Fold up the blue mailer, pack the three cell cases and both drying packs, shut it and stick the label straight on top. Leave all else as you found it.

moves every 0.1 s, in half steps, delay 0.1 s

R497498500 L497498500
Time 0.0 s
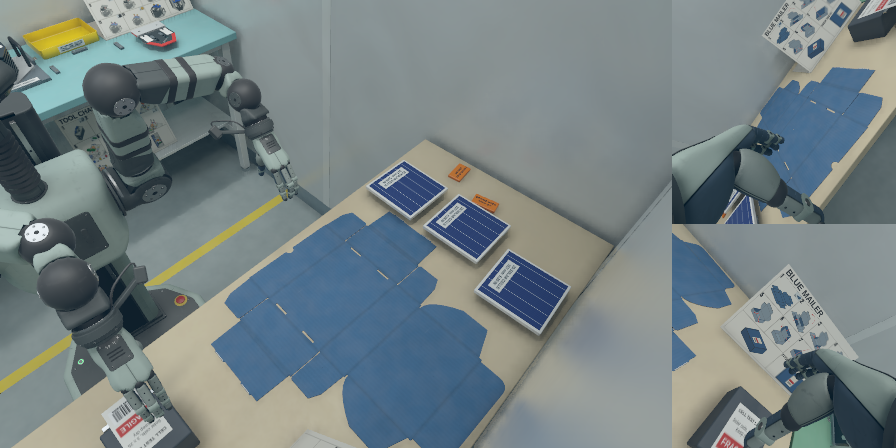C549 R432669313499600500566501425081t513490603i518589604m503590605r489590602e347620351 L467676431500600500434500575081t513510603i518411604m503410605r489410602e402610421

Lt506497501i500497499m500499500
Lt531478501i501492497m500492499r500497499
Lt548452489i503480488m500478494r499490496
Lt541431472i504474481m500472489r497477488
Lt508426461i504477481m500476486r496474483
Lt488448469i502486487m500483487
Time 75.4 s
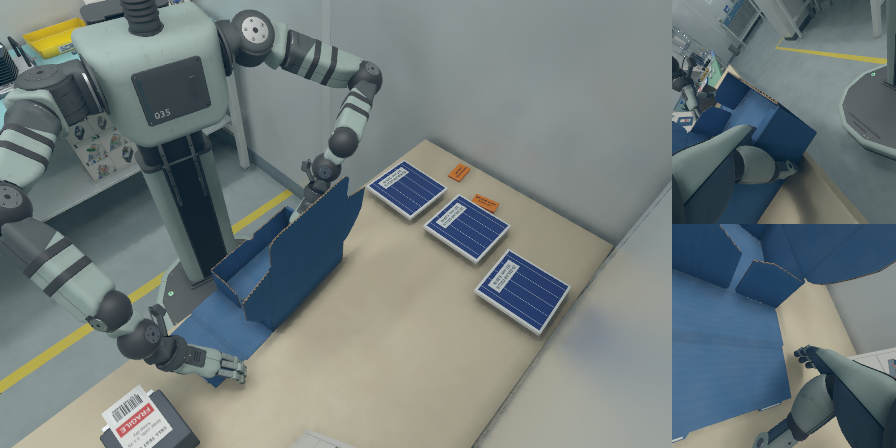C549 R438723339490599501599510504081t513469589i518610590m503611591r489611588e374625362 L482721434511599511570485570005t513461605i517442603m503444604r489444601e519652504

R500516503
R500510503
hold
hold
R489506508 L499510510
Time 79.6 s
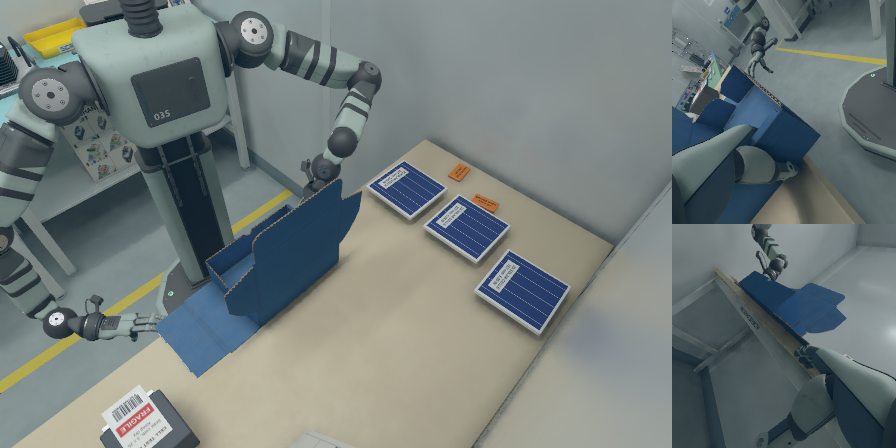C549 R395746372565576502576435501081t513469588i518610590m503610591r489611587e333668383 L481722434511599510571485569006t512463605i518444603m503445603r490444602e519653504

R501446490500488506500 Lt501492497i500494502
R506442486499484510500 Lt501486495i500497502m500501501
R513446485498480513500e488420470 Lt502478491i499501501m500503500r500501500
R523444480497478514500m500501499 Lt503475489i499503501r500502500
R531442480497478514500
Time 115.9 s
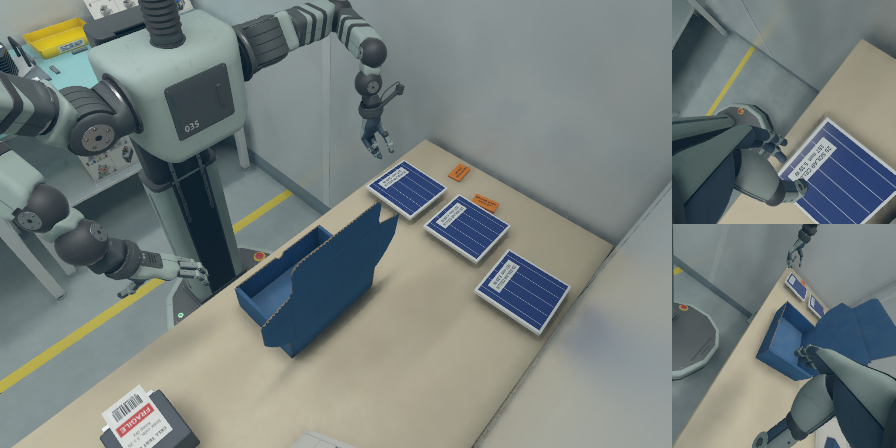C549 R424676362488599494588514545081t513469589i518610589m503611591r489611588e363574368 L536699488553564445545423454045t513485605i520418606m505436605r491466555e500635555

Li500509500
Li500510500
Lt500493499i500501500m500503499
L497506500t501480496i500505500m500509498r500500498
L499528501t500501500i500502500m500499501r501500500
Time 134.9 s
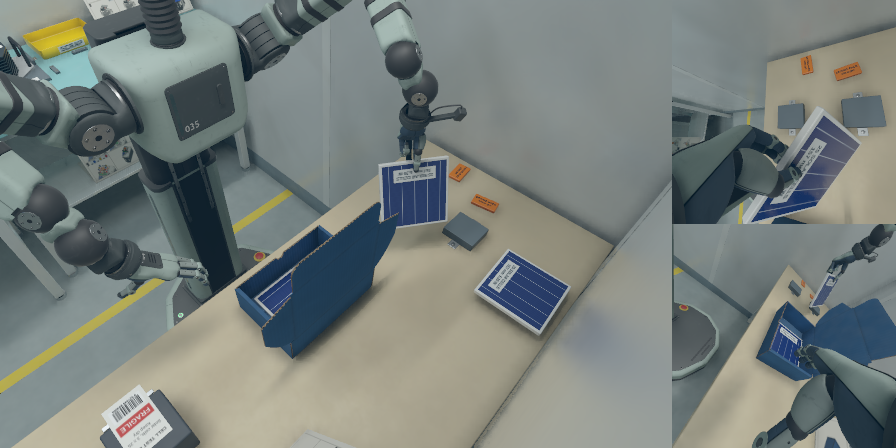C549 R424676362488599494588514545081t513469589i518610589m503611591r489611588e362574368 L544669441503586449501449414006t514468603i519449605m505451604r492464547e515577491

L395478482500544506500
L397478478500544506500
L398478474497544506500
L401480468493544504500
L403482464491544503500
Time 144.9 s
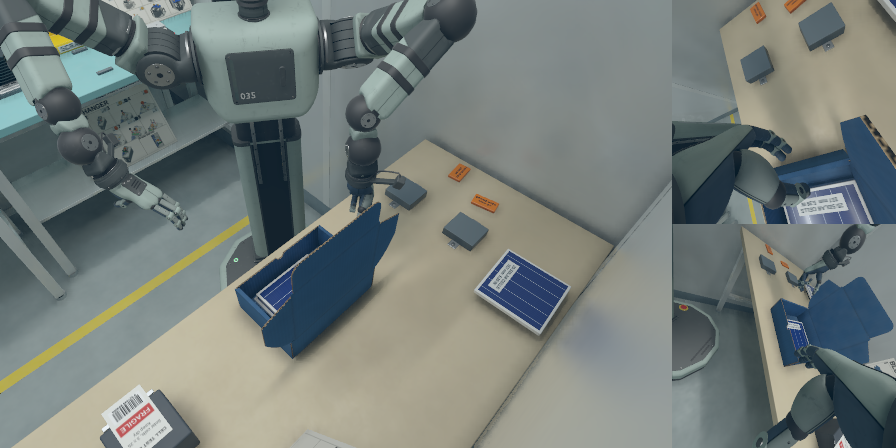C549 R406676406486599502598514486081t513469589i518610589m503611591r489611588e358574446 L517689414485581443480441422040t513487605i520434605m505434605r492466555e550585448

hold
hold
hold
L538512527499484499500
L572524547497470497500
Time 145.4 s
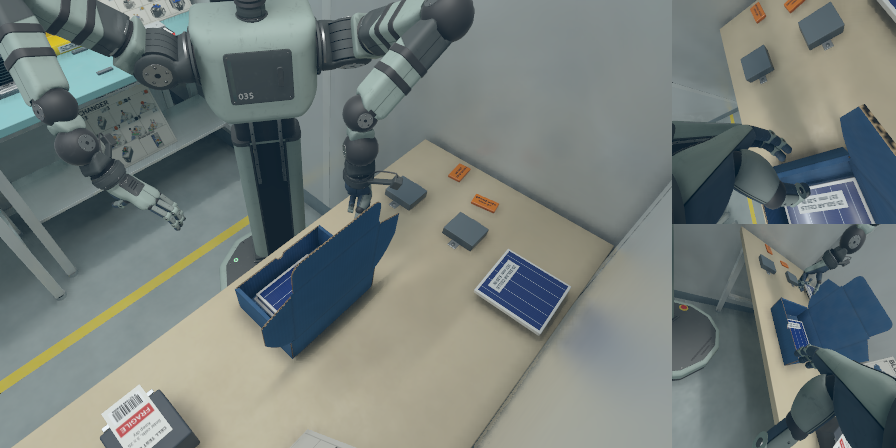C549 R405676406487599502598513486081t513469589i518610589m503611591r489611588e358574446 L516689413485581443480441422040t513487605i520434605m505434605r492466555e550585448

L586528553496464499500
L590526546496462499500
L593520526494462497500
L596516506492462497500
L596510489492462497500
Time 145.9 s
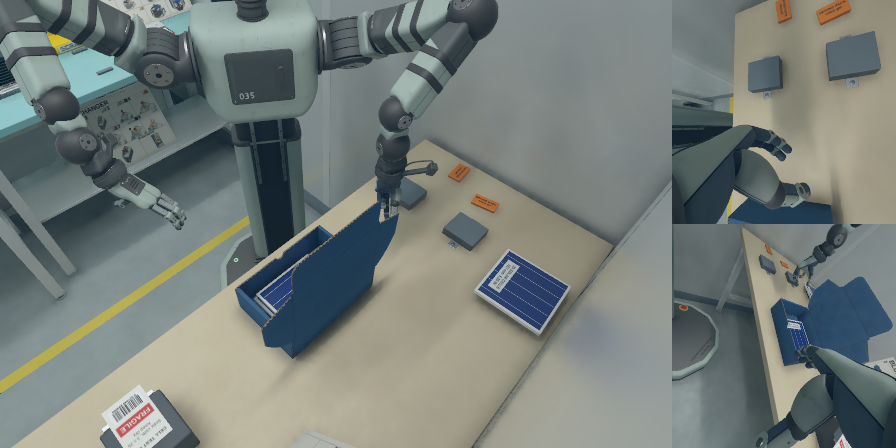C549 R405676406487599502598514486081t513469589i518610589m503611591r489611588e358574446 L536695424504579439502439421040t513487605i520434605m505434605r492466555e565591461

L596508481493464496500
L599506478492464494500
L599506478490462496500e524528527
L596504478490462496500e521524524
L595504480490464496500e511522509
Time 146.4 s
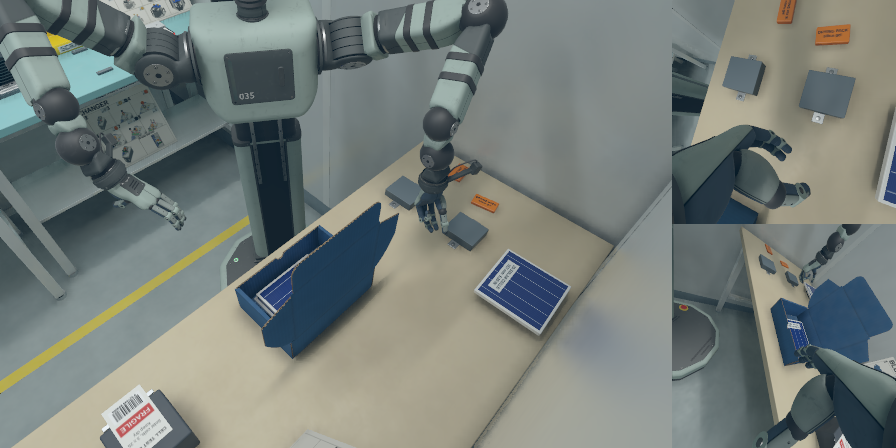C549 R405676406487599502598514486081t513469589i518610589m503611591r489611588e358574446 L566698419531573439528432433040t513487605i520434605m505434605r492466555e574597471

L596506478490464496500e507518501
L596506478490464496500
L599504478490462496500
L591504481490464496500
L554502489494480497500
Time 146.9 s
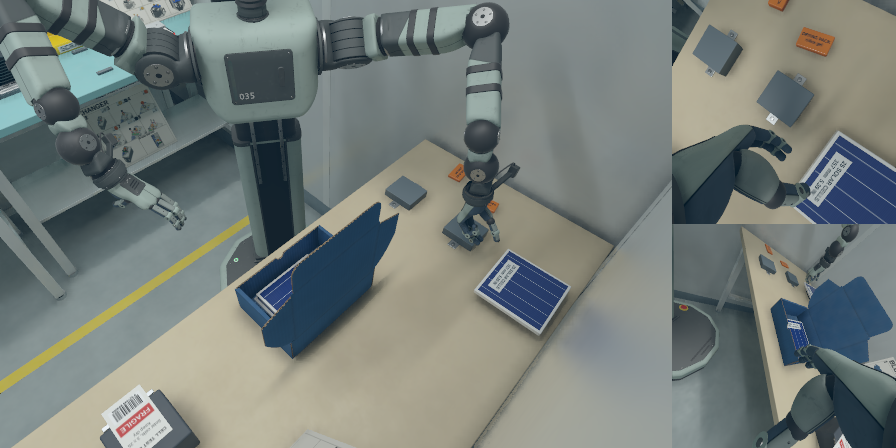C549 R405676406487599502598514486081t513469589i518610589m503611591r489611588e358574446 L591699414551567446545426450040t513487605i520434605m505434605r492466555e576603472

L517498497
L499496501499500499500
hold
hold
hold
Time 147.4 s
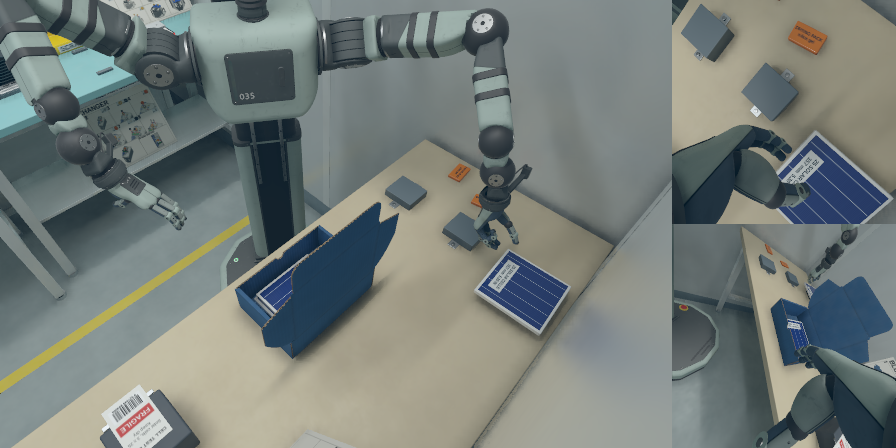C549 R405676406486599502598514486081t513469589i518610589m503611591r489611588e358574446 L601699412559564451549423459040t513487605i520434605m505434605r492466555e576604471

hold
L499500501
L497500500
L497498500
hold
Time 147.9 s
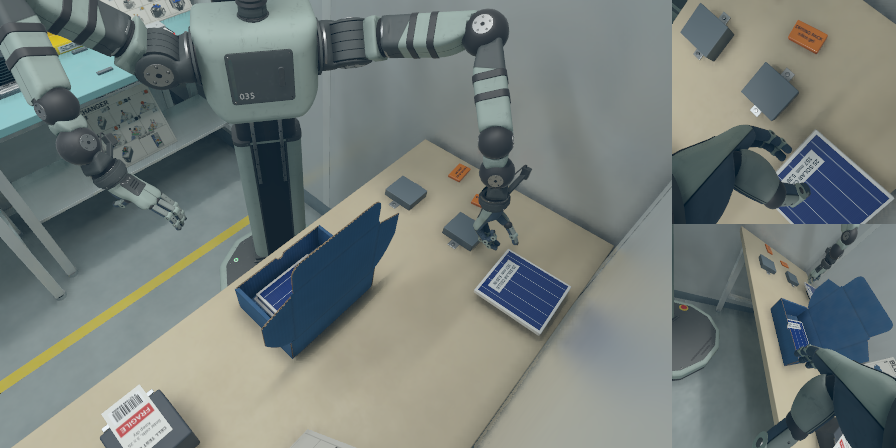C549 R405676406486599502598514486081t513469589i518610589m503611591r489611588e358574446 L601700411559564451549423459040t513487605i520434605m505434605r492466555e576604471

hold
L480524483500504500500
L465550467500508500500
L472560474499506499500
L489558491497502497500
L506552494496500496500
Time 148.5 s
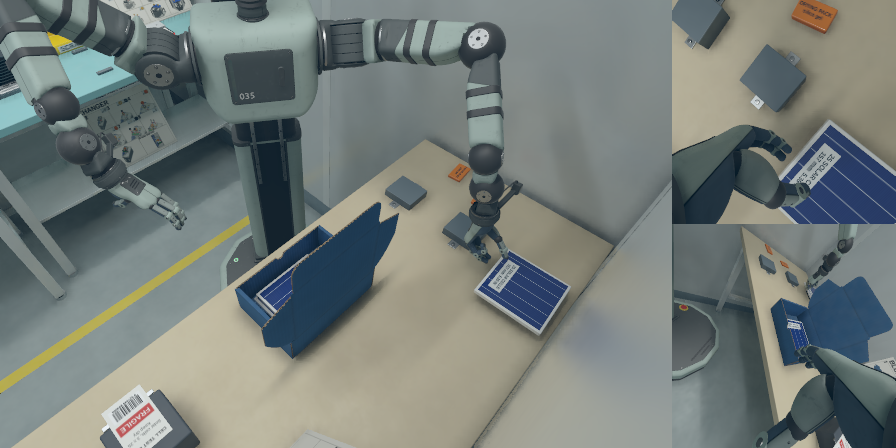C549 R405676406486599502598514486081t513469589i518610589m503611591r489611588e358574446 L596707406557564449548423457040t513487605i520434605m505434605r492466555e574609463

L518540487496500496500
L530522476497500497500
L537506469497500497500t500498500i500502500m500502500
L523498480497500497500t500497500
L506494494497500497500t501491499i500504500m500504499r500500498
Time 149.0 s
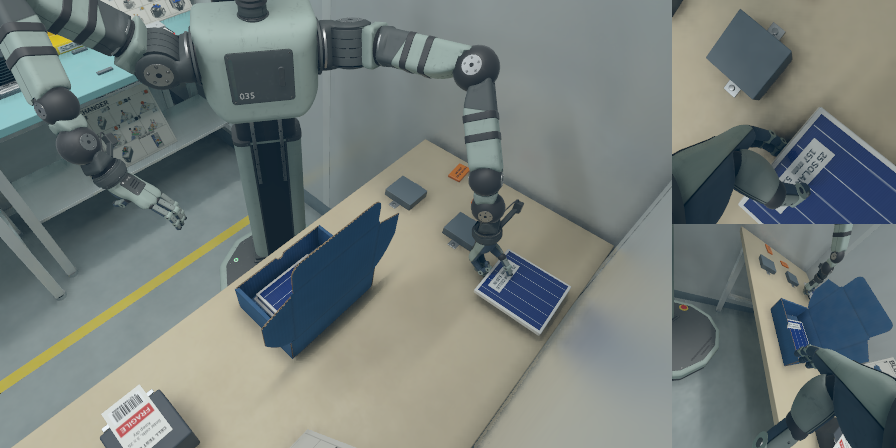C549 R405676406486599502598514486081t513469589i518610589m503611591r489611588e358574446 L602718401559561447545421459039t513487605i520434605m505436605r492466555e572617457

L497492503496500496500t501484497i499508499m500508498
L497492506496500496500t501484497i499509499m500508498r500500497
L497490506496500496500t501483496i499510498m500509498
L496488504496500496500t500491498i500506499m500505499r500500498
L496488504496500496500t500493498i500505499m500505499r500500498
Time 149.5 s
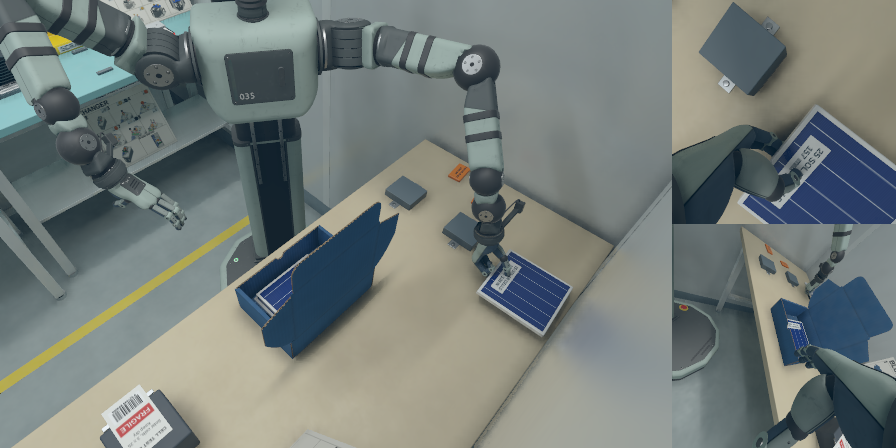C549 R405676406486599502598514486081t513469589i518610589m503611591r489611588e358574446 L603716400561557445542418462012t514469602i519444604m505445603r492466552e572616458

L496490504496500496500t501492497m500505498r500500498
L497488506496500496500t501488495i499509498m499509497r500500498
L497486506496500496500t501488495m499510497r500500498
L496486504496500496500r500499498
L497488503496500496500t502486495i499508498
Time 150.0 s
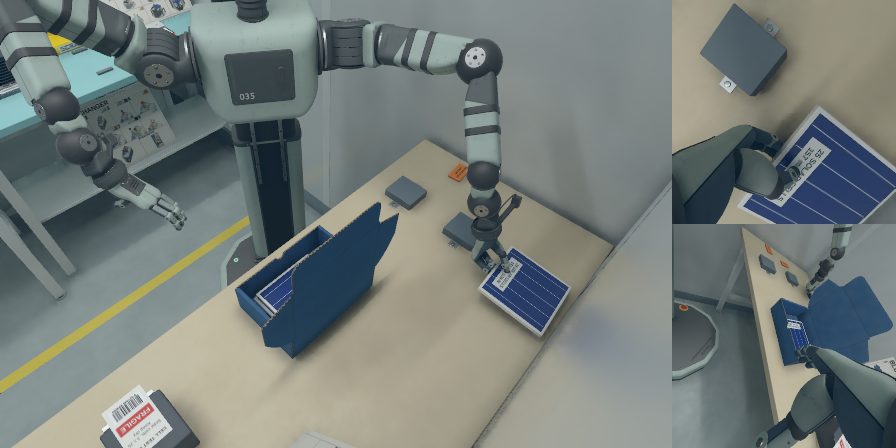C549 R405676406486599502598514486081t513469589i518610589m503611591r489611588e358574446 L602713401563552443539415465007t514468602i519448604m505447603r492466549e574614460

L499486501t502485494m500508497r500499499
L500484500t502484493m500509497r500499499
L501484499t502484493i500508498
L500486500
L500490500
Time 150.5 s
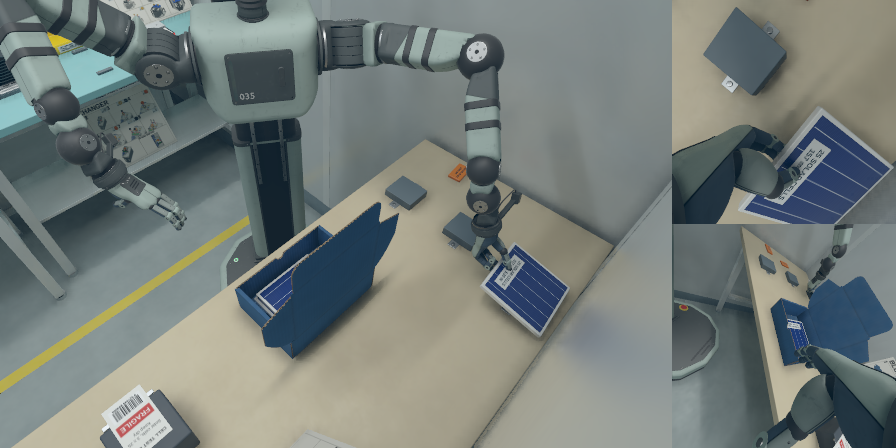C549 R405676406486599502598514486081t513469589i518610589m503611591r489611588e358574446 L602710400564550442537414466006t513468602i519449604m505449604r492464547e574612462

L500490500501500501500t502482493i499508498m500509497r500499499
L507468493510500510500
L514444489518502519500
L511430489522504523500
L507428493522508523500
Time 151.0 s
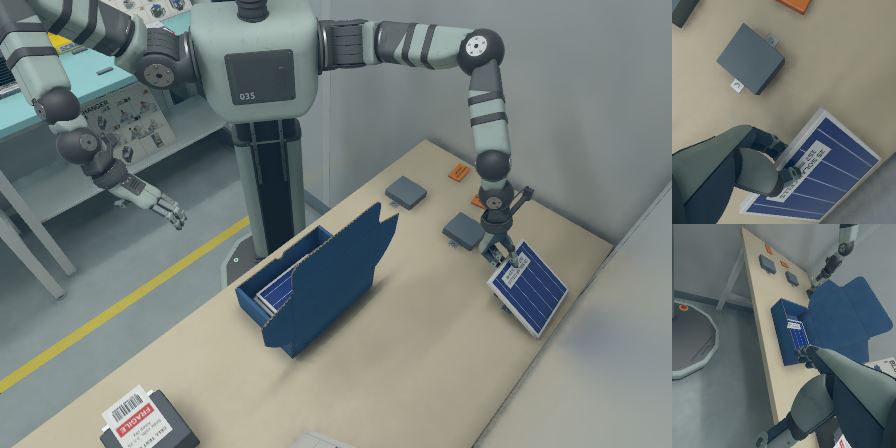C549 R405676406486599502598514486081t513469589i518610589m503611591r489611588e358574446 L604704399560559446543419460006t514468603i520450605m505450604r492463546e573609461

L501428499521514521500t502481491
L497428506521520519500
L494428508521522519500
L487430510520524517500
L459438524514528509500
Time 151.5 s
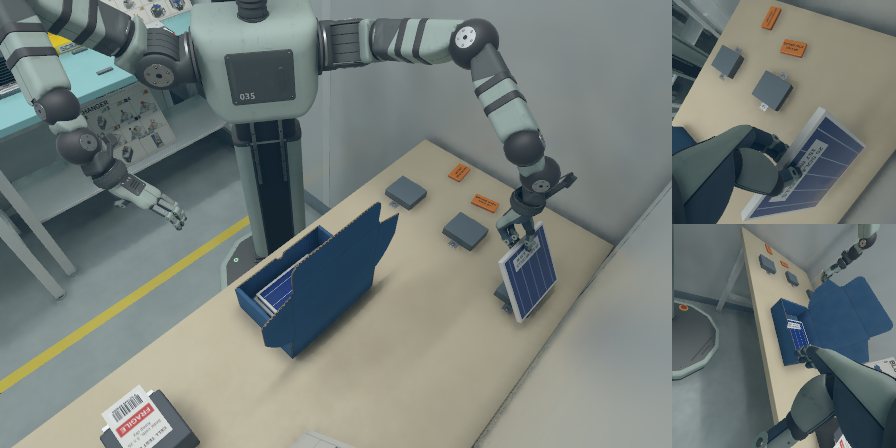C549 R405676406486599502598514486081t513469589i518610589m503611591r489611588e358574446 L605686399538580454550440438006t514469604i520450605m505450604r492463546e565601453

L428448543510532501500
L412464559508534500500
L408478563510536501500e495444547
L408488563510538501500
L408492560511538500500
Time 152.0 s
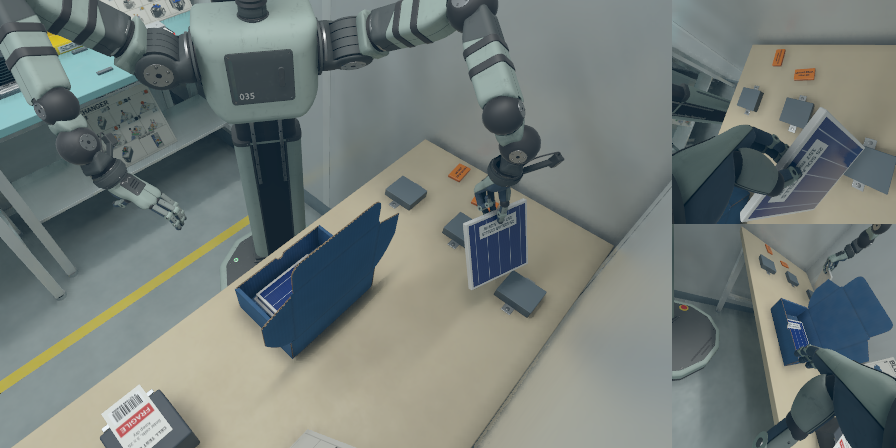C549 R405676406486599502598514486081t513469589i518610589m503611591r489611588e358574446 L586674410521587454531450419006t515468603i520450605m505450604r492463546e563586462

L408492557511536503500
L408490557510536504500
L405486552507536504500
L399482543506534506500
L398478536503532509500
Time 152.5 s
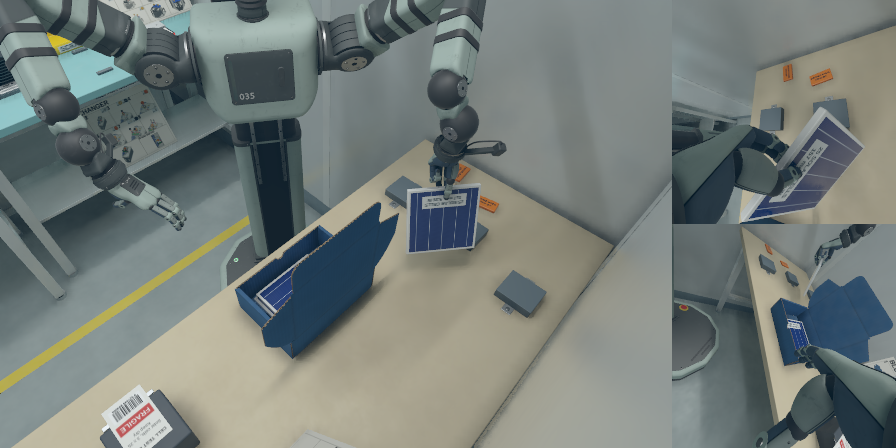C549 R405676406486599502598514486081t513469589i518610589m503611591r489611588e358574446 L560672425503591458501458409006t515468603i520450605m505450604r492463546e561577471

L396478532501532510500
L397478529501532510500
L395478525499532510500
L394478518497534508500
L394478506493534507500
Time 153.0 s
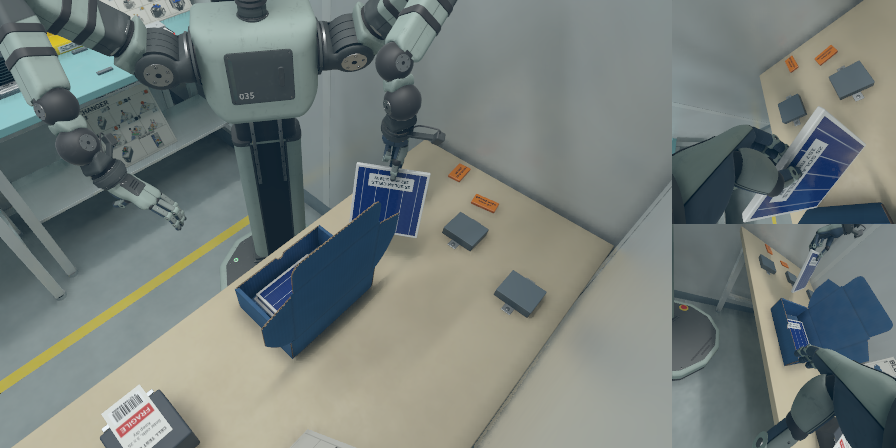C549 R405676406486599502598514486081t513469589i518610589m503611591r489611588e358574446 L532667433484591462476459412006t515468603i520450605m505450604r492463546e555570473

L395476491486534506500
L394476478479536504500
L396484471477536505500e448486464
L404494471480534505500t501480490i498508497m499507497e451494461
L442498481487522504500e468498476
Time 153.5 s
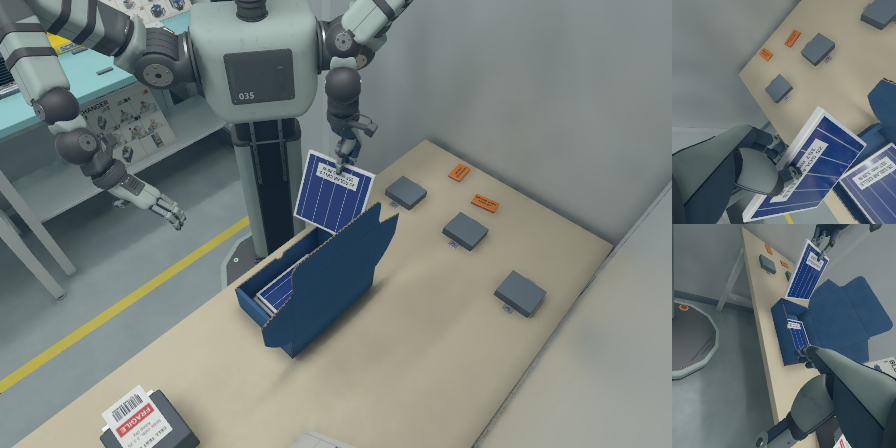C549 R405676406486599502598514486081t513469589i518610589m503611591r489611588e358574446 L503663430468585458451448430006t515468603i520450605m505450604r492463546e542564467

L482498496
L501496501497500503500
hold
L503496497
L495496466499504501500
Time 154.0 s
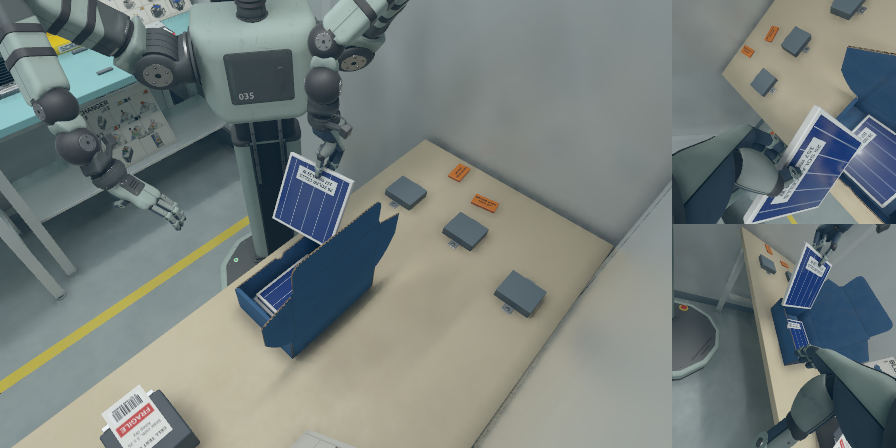C549 R405676406487599502598514486081t513469589i518610589m503611591r489611588e358574446 L495663427462582457446443439006t515468603i519449605m505450604r492463546e538564463

L488498433499508501500
L485498416499508499500
L487498415497508500500
L489496418497508500500
L495496421497508500500
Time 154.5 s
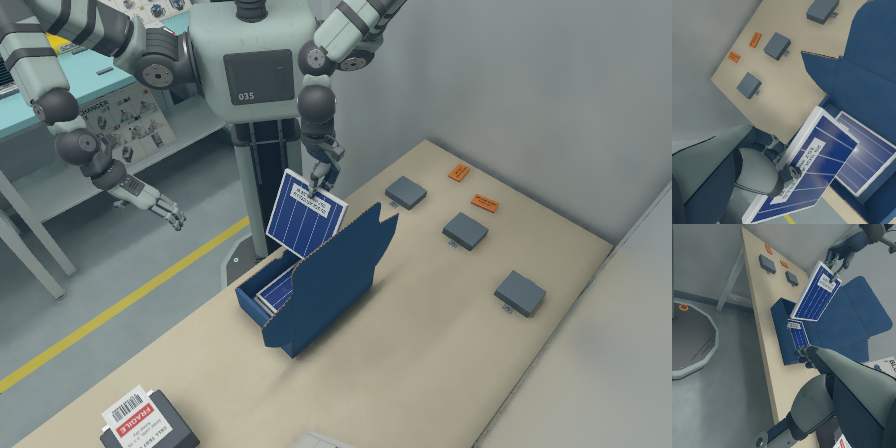C549 R405676406487599502598514486081t513469589i518610589m503611591r489611588e358574446 L492663409460582459442443442006t514468603i519449605m504450604r492463546e530566455

L499498419497508500500
L502504422497508500500
L502522451
L499540479
L496548493t500480490m500506498
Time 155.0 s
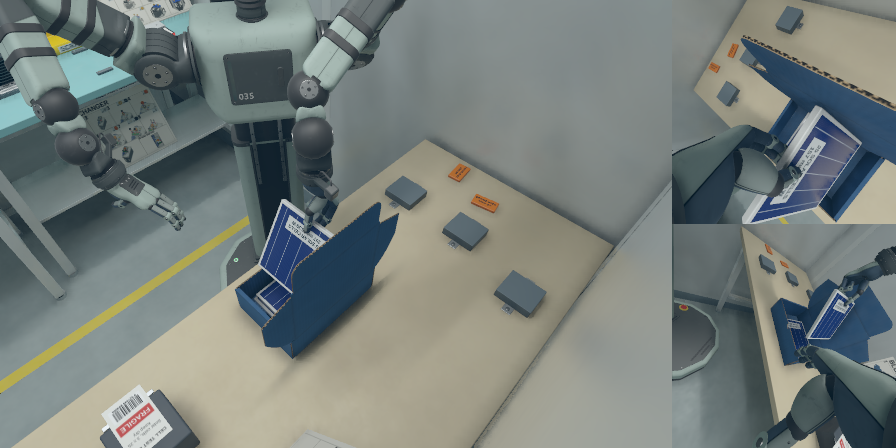C549 R405676406487599502598514486081t513469589i518610589m503611591r489611588e358574446 L491664389457582462438442447006t515468603i519449605m504450604r492463546e522572444

L496550496
L496550493
L496550493
L496548493
L499546496
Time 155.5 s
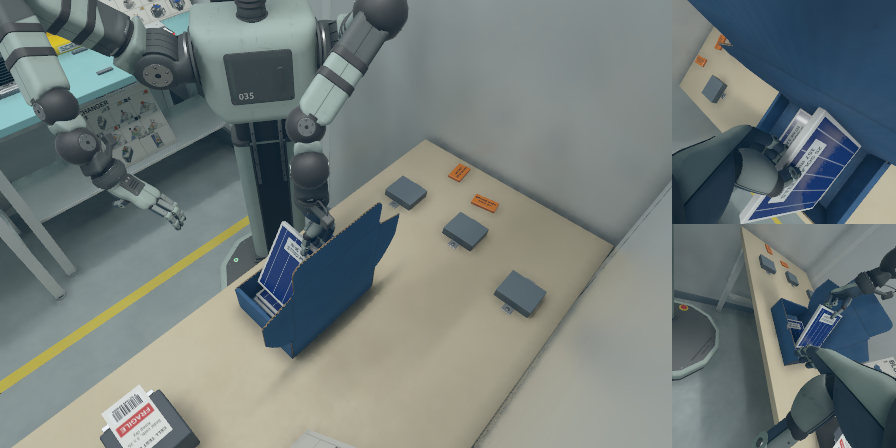C549 R405676406487599502598514486081t513469589i518610589m503611591r489611588e358574446 L489679386457582461438442447006t514468603i519449605m505450604r492463546e519581437

L511536509
L524528524497500500500
L531524531
L531526531
L528528529m500508497
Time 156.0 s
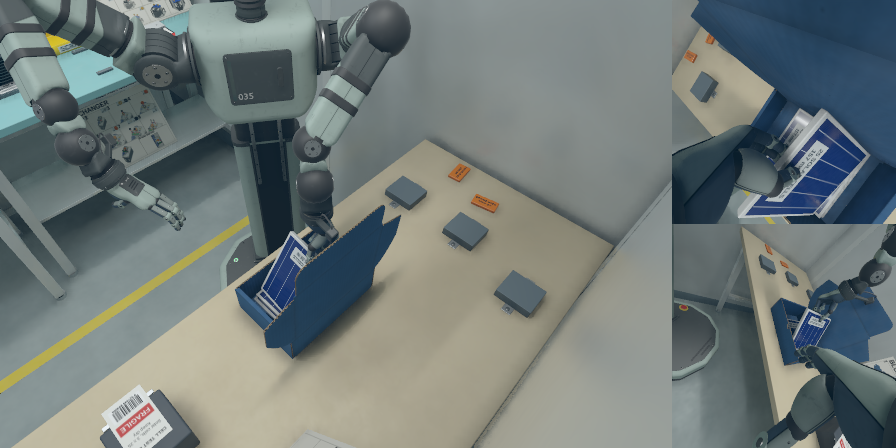C549 R405676406487599502598513486081t513469589i518610589m503611591r489611588e358574446 L491689388457581461438442447006t513468603i519449605m505449605r492463546e522586434

L524530527500498500500t501482491
L517528520501496499500t501484492i499509497
L511526514503494497500t500488495i499507498m500507497
L508524511503492497500t500496499i500503499m500503499
L507524510504490499500t500501501i500500499m500500499
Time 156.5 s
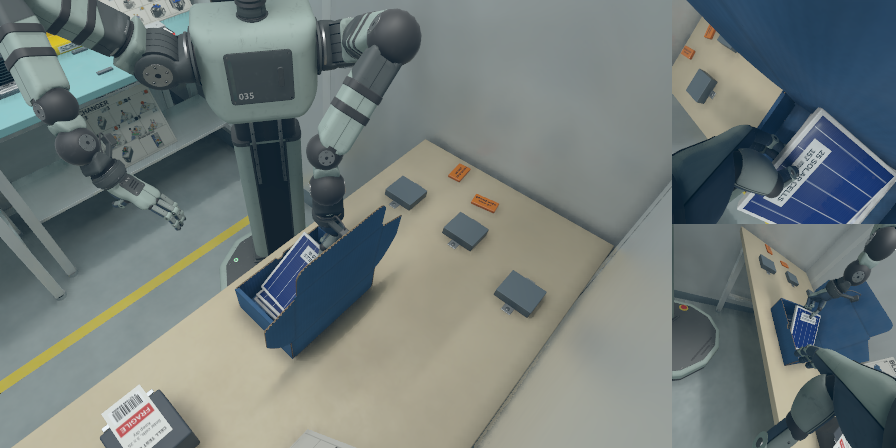C549 R405676406487599502598514486081t513469589i518610589m503611591r489611588e358574446 L497698394459582460439443445006t513466602i519448606m505448606r492463546e526589433

L508522509504490499500t500501500m500500499
L510522510504492499500i500501500m500501499
L507524510503496497500t501500500i500501500m500501500
L507526510504498496500t501503500i500499500m500499500
L508524509504500496500t502509501i499496499m500494499r500501502
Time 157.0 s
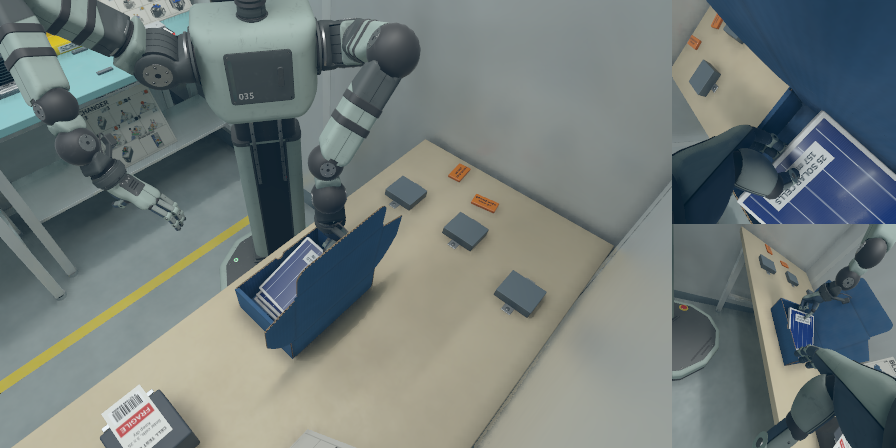C549 R405676406487599502598514486081t513469589i518610589m503611591r489611588e358574446 L499704397462584460443445439011t512468603i519445606m505446606r492463546e526594430

L508524509506500494500t502507501i500500499m500498499r500501504
L507520510507500493500t501509501i500497499m500496499r500502505
L506514509507500493500t500505501i500497500m500498500r500502505
L506512509509500492500t499507501i500494500m500494500r500501504
L507514510510500490500t499503500m500495500r500500503
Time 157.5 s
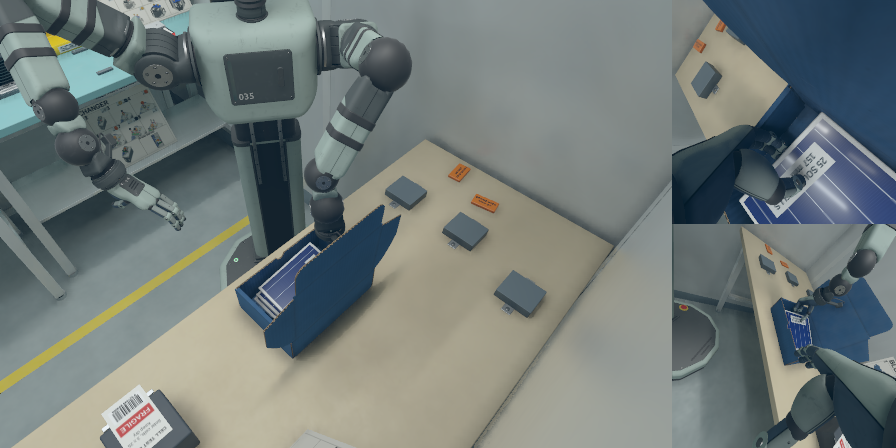C549 R405676406487599502598514486081t513469589i518610589m503611591r489611588e358574446 L500710398467588465440452436026t513479604i519439605m505441605r492466552e522598427

L510514510509500492500t500505500i501494499m500492500r500500502
L510506510509500492500t500502500i501497500m500495500
L506470511t500505501i501495500m501492500
L500432511t500503500i500497500
L498414513t500503500
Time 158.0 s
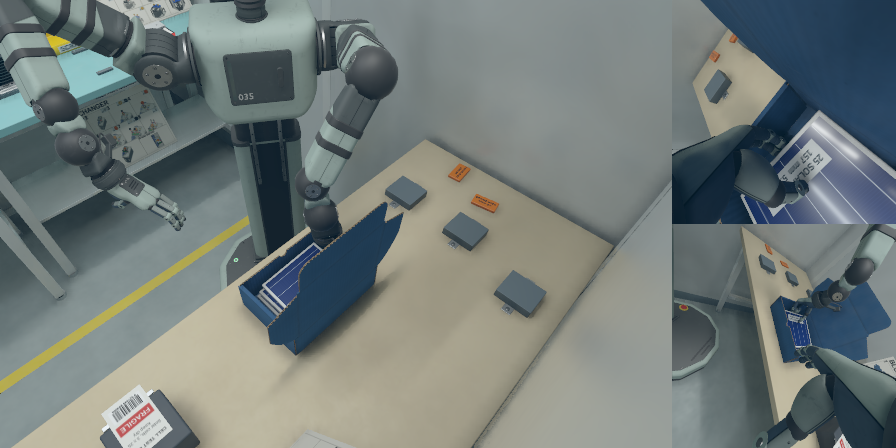C549 R405676406487599502598514486081t513469589i518610589m503611591r489611588e358574446 L501711400474592472437462433040t513485605i520431605m505434605r492466555e518599426

L496412513t500501499i500503500m500498499
L496416510i500505501m500504500
L497424506m499505500
L497452503501502501500i500502500
L500484503t500500501m500502500
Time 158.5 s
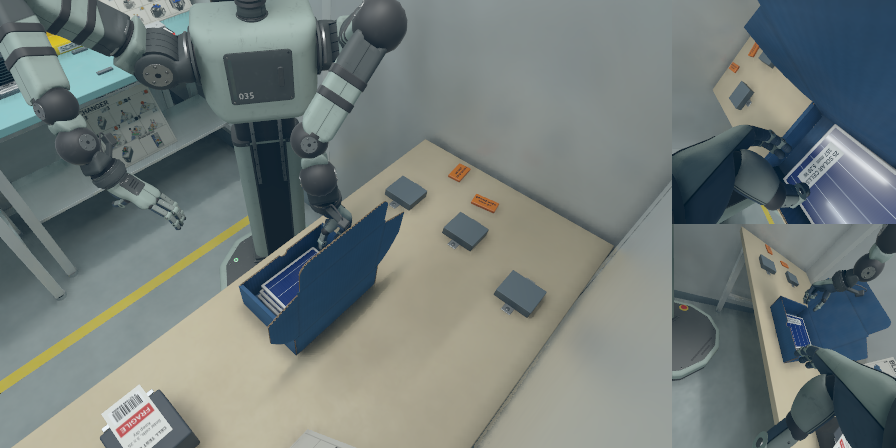C549 R405676406487599502598514486081t513469589i518610589m503611591r489611588e358574446 L501688402474592472437462433042t513487604i520433606m506432605r492466555e520583435

L503498503500500500500m500501500
hold
L504500510t500501500i500499500m500499500
L522506543497500494500
L545512577497500489500t500502500i500498500m500498500
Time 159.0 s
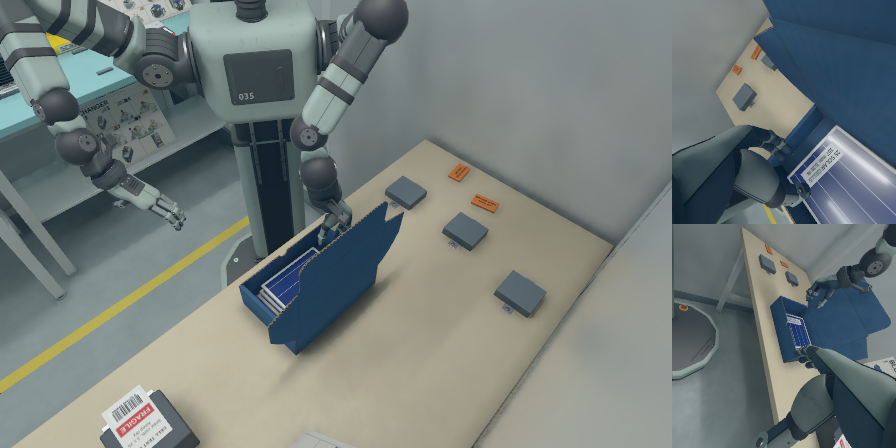C549 R405676406487599502598514486081t513469589i518610589m503611591r489611588e358574446 L501687403474593472436462433041t512488605i520434605m505434605r492466555e520581436

L564514585499498487500t500501500m500499500
L576516580500496489500t500501500m500499500
L583518570503496492500t500501500i500499500m500499500
L590518560506494494500t500502500i500499500
L594518553509494494500i500498500m500498500
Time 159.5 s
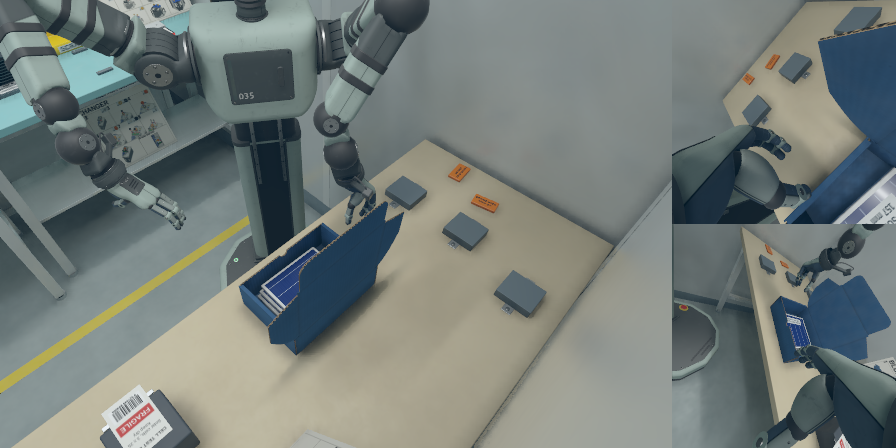C549 R405676406487599502598514486081t513469589i518610589m503611591r489611588e358574446 L518691423484594471434468432045t512489605i520432605m505432605r492466555e530579441

L597520550509494494500
L600518550510492496500t500502500i500498500m500498500
L600518547510492496500
L600518545509494494500t500502500i500498500m500498500
L600518545510494496500
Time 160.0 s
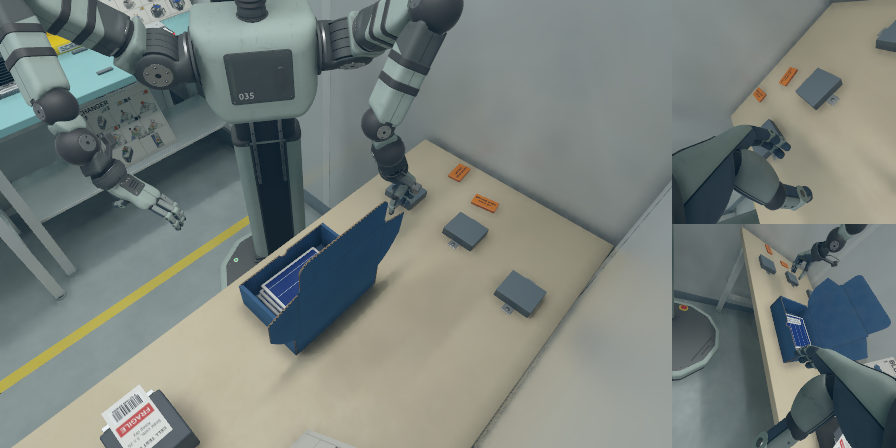C549 R405676406487599502598514486081t513469589i518610589m503611591r489611588e358574446 L544696437489597478438477425049t512492605i520430605m505430605r492466555e545581447

L597518545510492496500t500502500i500498500m500498500
L599518546510492496500
L599518546509492494500t500502500i500498500m500498500
L601516546509492494500t500502500
L600516545510494496500t500502500i500498500m500498500
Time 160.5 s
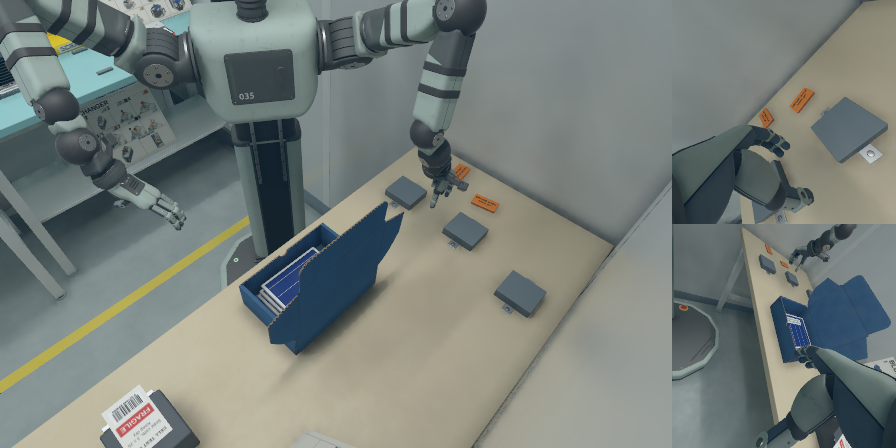C549 R405676406487599502598514486081t513469589i518610589m503611591r489611588e358574446 L571701449494599487443486419054t512494605i520427605m505427605r492466555e557587454

L599518546510494496500t500502500m500498500
L599518546509492494500t500502500i500498500m500498500
L597516545509492494500t500502500m500498500
L599516546510492496500t500502500i500498500
L589514542510494496500
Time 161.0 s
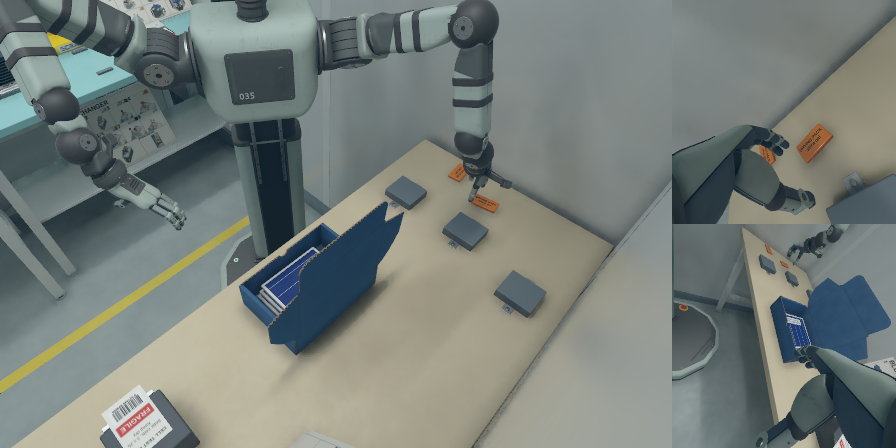C549 R405676406487599502598514486081t513469589i518610589m503611591r489611588e358574446 L599706461498600495448495414059t512496605i520425605m505424605r492466555e566595458

L555508527
hold
hold
L497496500
L497500500i500501500m500501500
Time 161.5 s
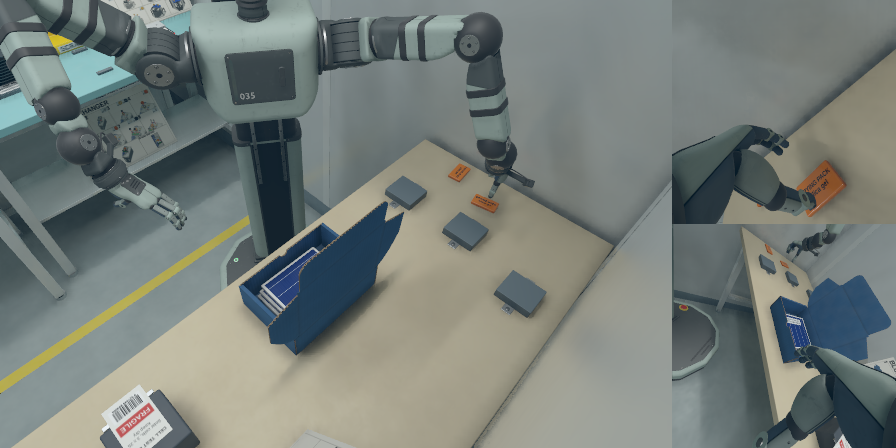C549 R405676406486599502598514486081t513469589i518610589m503611591r489611588e358574446 L611708467499600500451499413061t512498605i520423605m505424605r492466555e569601459

L493518499499502499500t501498500i499502500m500502500
L486536497499504499500t501493500i499504500m500504500r500500499
L486544497501506499500t500499500i500501500m500501500r500500501
L489544497501506499500t500496500i500503500m500503500r499500500
L493544499500506500500t500501500i501500500m500500501r500500501
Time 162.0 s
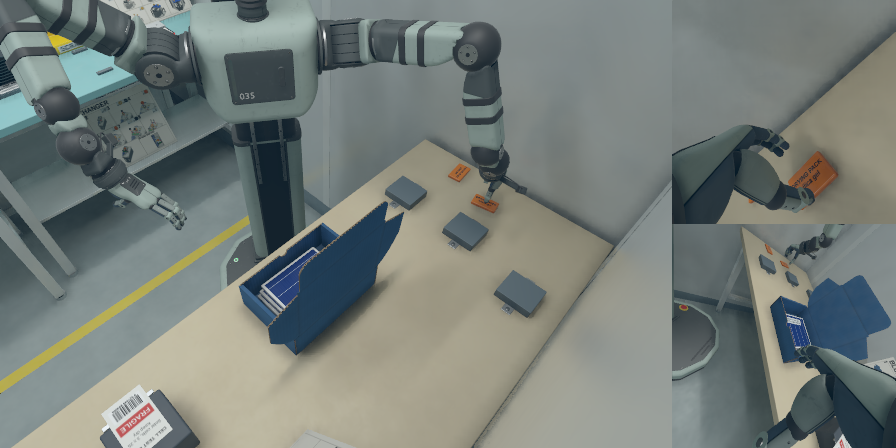C549 R405676406486599502598514486081t513469589i518610589m503611591r489611588e358574446 L609715466500600500448500414055t513494605i520426605m505426605r492466555e569605456

L496542501499506499500m500499500
L497526503i500499500m500499500
hold
L497504500499500501500
hold
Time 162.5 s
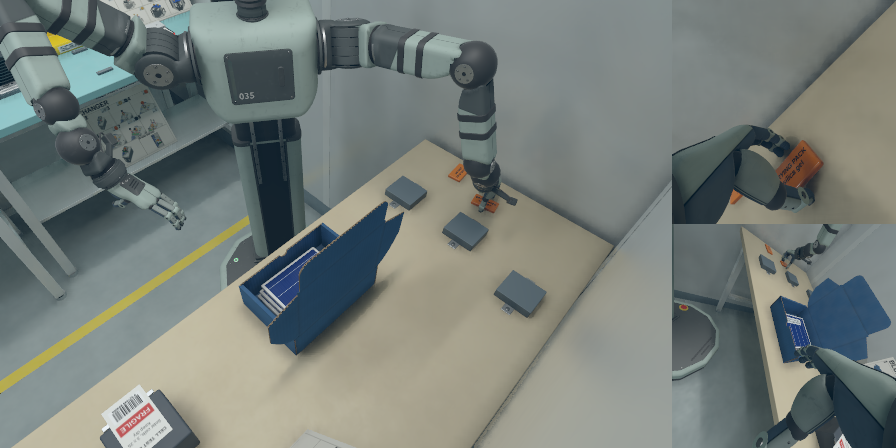C549 R405676406487599502598514486081t513469589i518610589m503611591r489611588e358574446 L608723466501600500445501416055t513494605i520426605m505427605r492466556e569612454

Li500502500m500502501
Lt500497500m500502500
Lt500488499i499506500m500506500r500500498
Lt501479498i499510500m500511499
Lt501476496i499512499m499513498r500500497
Li500510499m499509499
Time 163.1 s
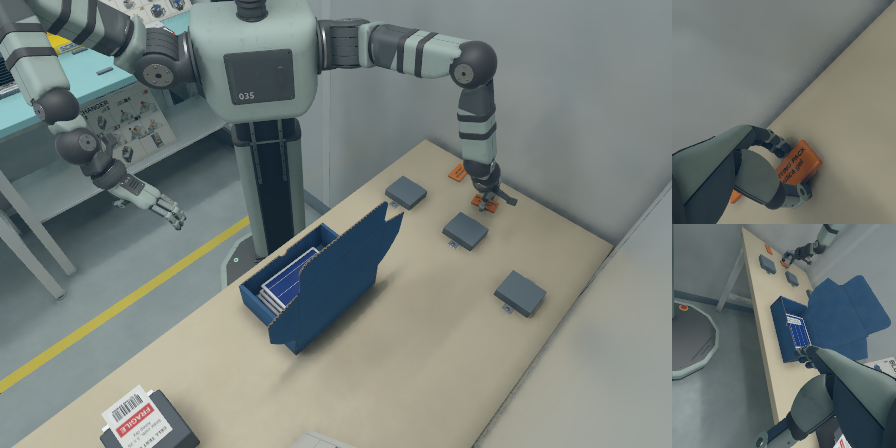C549 R405676406487599502598514486081t513469589i518610589m503611591r489611588e358574446 L608723466501600500445500417041t513486604i519432605m506432605r492466554e569612454

Lt500493498i500508499r500500498
Lt500497500i500504500m500504500
Lt500499500i500499500m500499500r500500501
Lt499498500i500501500m500501500r500500503
Lt500493499i500504500m500503500r500500502
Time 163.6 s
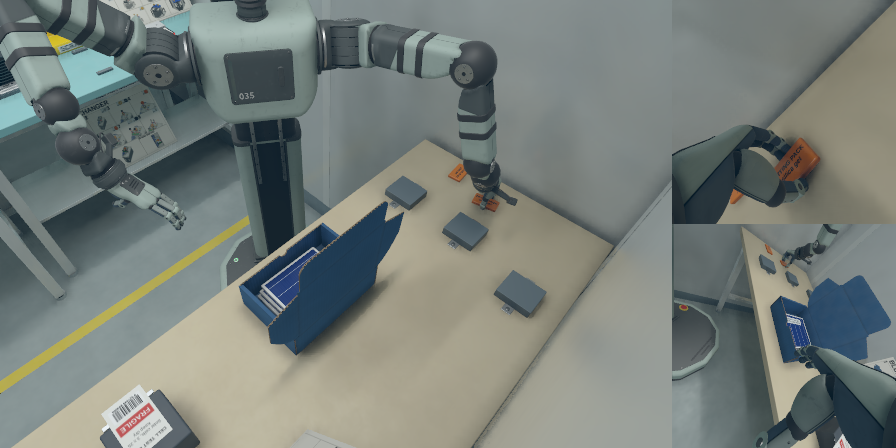C549 R405676406487599502598514486081t513469589i518610589m503611591r489611588e358574446 L608723466501600500445500416037t513483604i519433605m505433605r492466552e569612454

Lt500489498i500507499m500506499r500499498
Lr500500498
Lt501483496i499510499m500509498r500500498
Lt501479495i499511499m500510498r500500498
Lt502478494m500511498r500500498
Li499512498r500500498
L499492501r500500498
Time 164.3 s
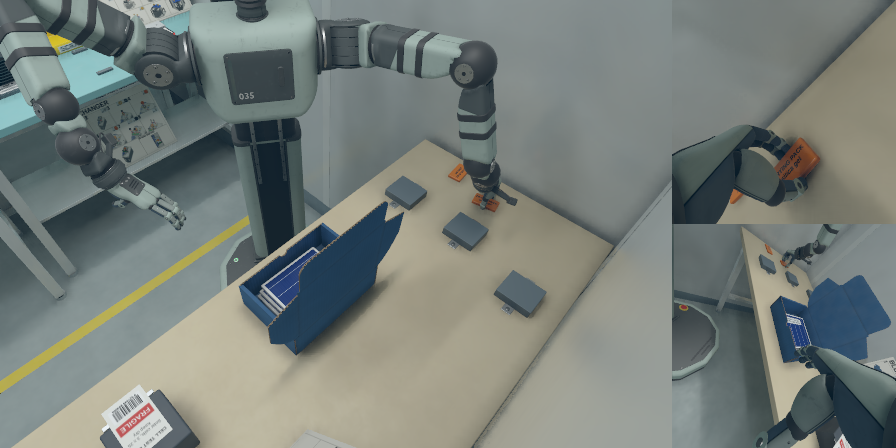C549 R405676406487599502598514486081t513469589i518610589m503611591r489611588e358574446 L608723466501600500445500416035t513481604i520434605m505434605r492466550e569612454

L499472501
L500454503
L497446503t501481495i499510499r500499499
L475450491500510500500
L435462471500524500500t501483496i500509499m500509498
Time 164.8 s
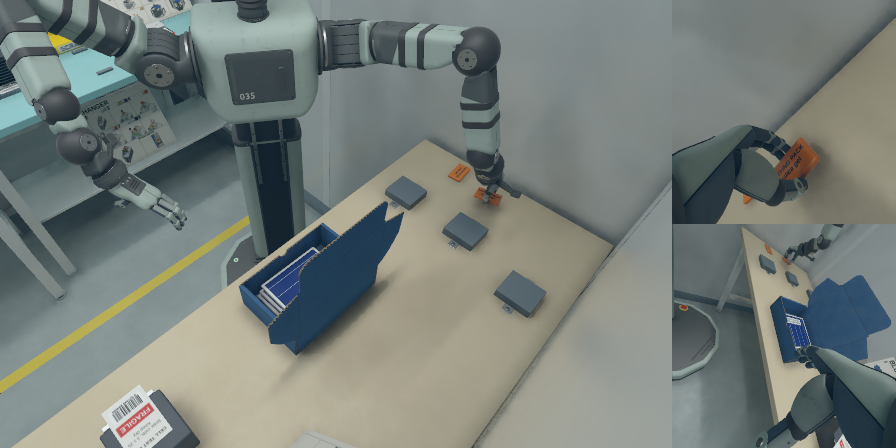C549 R405676406486599502598514486081t513469589i518610589m503611591r489611588e358574446 L608716466500600500445500416035t513482604i519434605m505435605r492466548e569605456

L407472457499534499500m500508498r500499499
L399476454499538499500t501484496
L397478455499538499500t501485496i499508499
L397480455499538499500e445478459
L400480455500538500500
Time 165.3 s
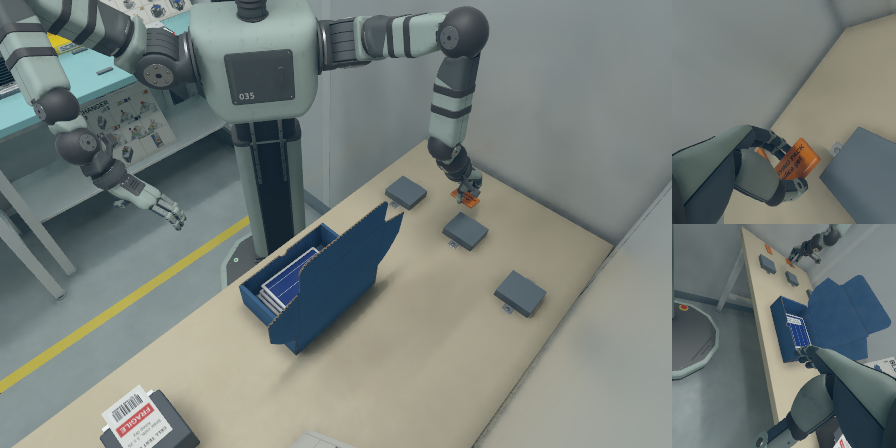C549 R405676406486599502598514486081t513469589i518610589m503611591r489611588e358574446 L588707456501600499425500434035t513482604i520434605m506434605r492464547e557594448

L400482455500538500500t502483496m499508498
L399482454499538499500t502482495i499509498m499509498
L400482453500536500500t502481495
L401482451500536500500
L404482448500534500500i500510499
